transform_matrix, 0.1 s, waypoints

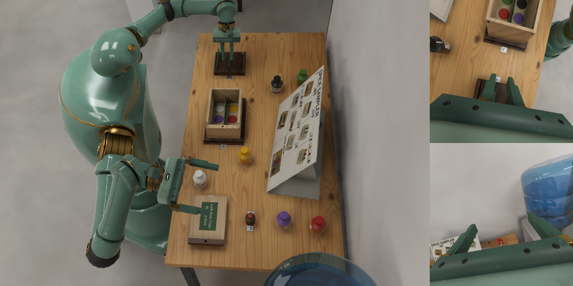R 377 -484 1335, 96 -22 -17, -24 -97 -9, 110. L 454 318 991, -5 -38 -93, -99 12 0, 24. Base. Camera 441 -973 2264, -4 56 -83, 100 -5 -8
right matrix: 0.142 -0.236 0.961 0.377 -0.127 -0.968 -0.218 -0.484 0.982 -0.091 -0.168 1.335; gripper: 0.110
left matrix: -0.113 -0.992 -0.051 0.454 -0.918 0.124 -0.376 0.318 0.379 0.004 -0.925 0.991; gripper: 0.024
base: 0.000 0.000 0.000

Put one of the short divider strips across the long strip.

right matrix: 0.142 -0.236 0.961 0.377 -0.127 -0.967 -0.219 -0.484 0.982 -0.091 -0.168 1.334
left matrix: -0.111 -0.993 -0.050 0.464 -0.922 0.122 -0.368 0.395 0.371 0.005 -0.928 0.982
base: 0.000 -0.001 -0.001
